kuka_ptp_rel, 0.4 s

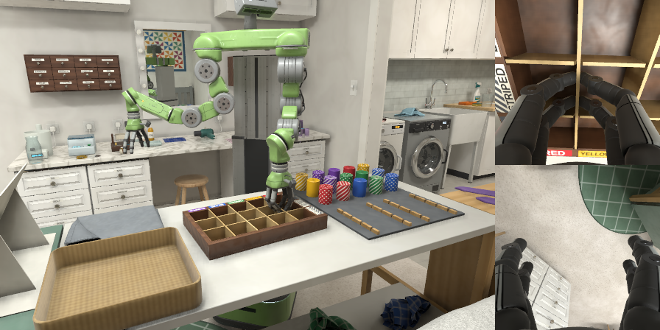R joints 75 -26 82 60 114 155 38, 180 -560 172, 0 0 -100, 100 2 0, 126, tips 18 -74 147, 18 74 147, -18 74 147, -18 -74 147. L joints 4 -20 65 54 137 122 -93, 471 229 46, 0 1 -100, 69 -72 -1, 0, tips 19 7 146, 18 -7 146, -18 -7 146, -18 7 146. Torso joints 756. Base. Camera 1583 441 535, -92 -28 -27, -28 96 -1

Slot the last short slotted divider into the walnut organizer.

R: PTP_REL {A1 -0.05, A2 0.03, A3 -0.02, A4 -0.02, A5 -0.02, A6 0.01, A7 0.04}
L: PTP_REL {A1 -0.01, A2 0.08, A3 -0.04, A4 -0.06, A5 0.00, A6 -0.01, A7 0.01}
L: GRIP(2.2)
L: SET_thumb({thumb_x 0.1, thumb_y 19.5, thumb_z 9.1})
L: SET_index({index_x 0.0, index_y -27.3, index_z 14.4})
L: SET_middle({middle_x 0.0, middle_y -27.6, middle_z 15.3})
L: SET_ring({ring_x 0.0, ring_y 26.5, ring_z 15.1})
